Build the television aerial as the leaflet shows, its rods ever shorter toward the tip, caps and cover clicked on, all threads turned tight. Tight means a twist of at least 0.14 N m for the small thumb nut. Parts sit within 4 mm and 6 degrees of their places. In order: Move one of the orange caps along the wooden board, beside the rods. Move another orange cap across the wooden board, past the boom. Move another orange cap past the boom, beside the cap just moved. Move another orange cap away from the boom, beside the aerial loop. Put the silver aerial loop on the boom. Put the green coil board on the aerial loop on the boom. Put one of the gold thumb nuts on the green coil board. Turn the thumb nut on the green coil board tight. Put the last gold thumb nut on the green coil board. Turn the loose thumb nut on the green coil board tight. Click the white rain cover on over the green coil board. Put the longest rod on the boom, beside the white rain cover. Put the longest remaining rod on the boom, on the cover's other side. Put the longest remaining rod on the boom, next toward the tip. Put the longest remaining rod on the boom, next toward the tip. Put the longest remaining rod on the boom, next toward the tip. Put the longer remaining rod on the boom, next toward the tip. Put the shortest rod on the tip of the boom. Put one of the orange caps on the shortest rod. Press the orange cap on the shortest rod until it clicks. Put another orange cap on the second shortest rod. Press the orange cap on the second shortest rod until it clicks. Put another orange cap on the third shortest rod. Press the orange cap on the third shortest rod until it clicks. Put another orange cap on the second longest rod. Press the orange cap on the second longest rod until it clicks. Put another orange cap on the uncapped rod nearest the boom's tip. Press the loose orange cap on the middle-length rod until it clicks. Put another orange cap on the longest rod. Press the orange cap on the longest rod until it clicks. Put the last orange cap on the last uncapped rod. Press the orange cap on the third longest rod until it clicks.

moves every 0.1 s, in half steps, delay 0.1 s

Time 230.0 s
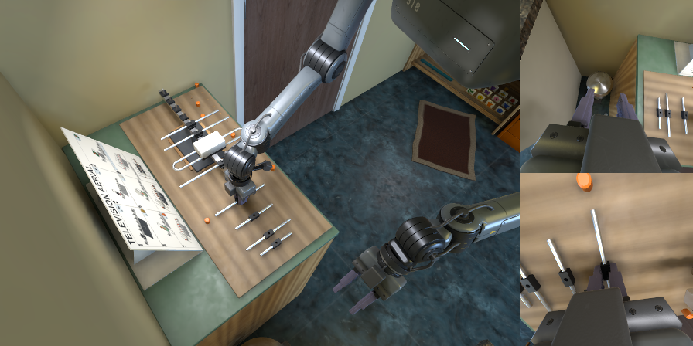C557 R492738376500600500439500579015e548648438 L553692291447577463443500582044e669639336

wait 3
R500484500
R500464500
R499438503
R497414507
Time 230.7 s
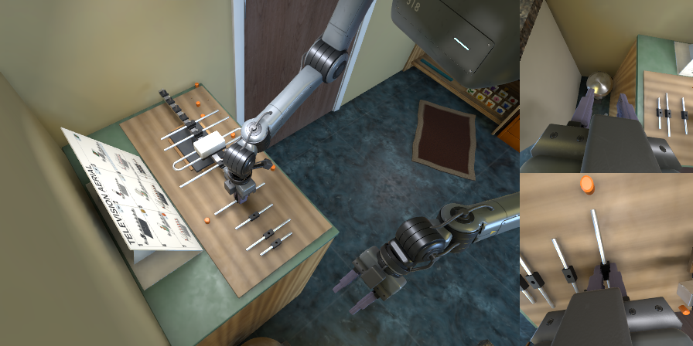C557 R492732376500600500439500579015e551649440 L553692291447577463443500582044e669639336

R490402514
R481402523
R469412541
R457426555
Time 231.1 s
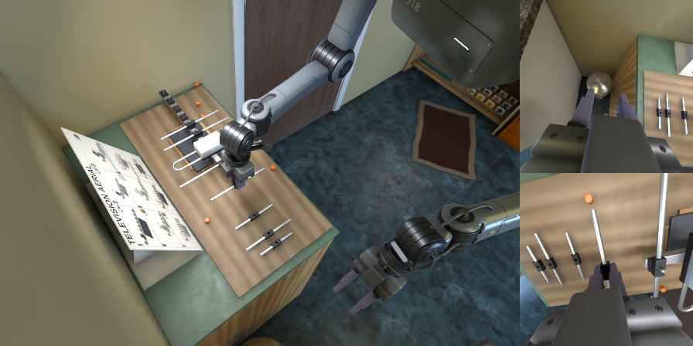C557 R488711380499600500439500579015e555651442 L553692291447577463443500582044e669639336

R447446570
R441464576
R437482581
R436492582
